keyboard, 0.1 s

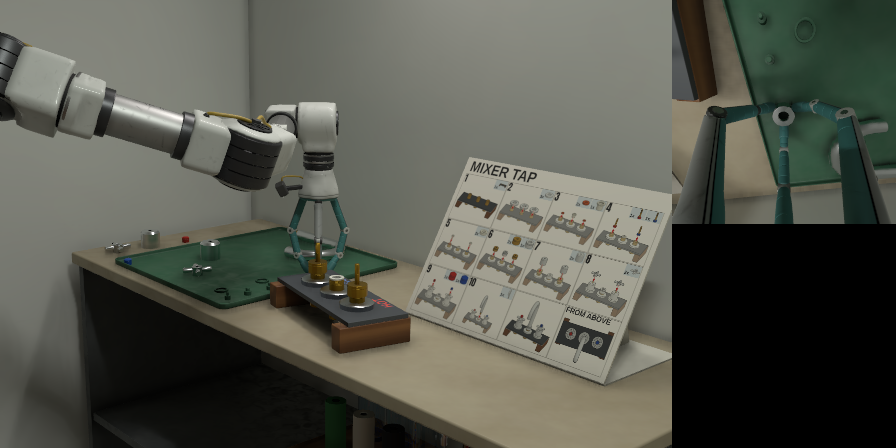R -32 553 1900, 0 100 -1, -2 1 100, 29, tips 0 -21 199, 17 10 199, -19 11 199. Base. Camera 571, 0 24 97, 100 -1 0

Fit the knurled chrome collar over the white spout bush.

> r11 s2 x15
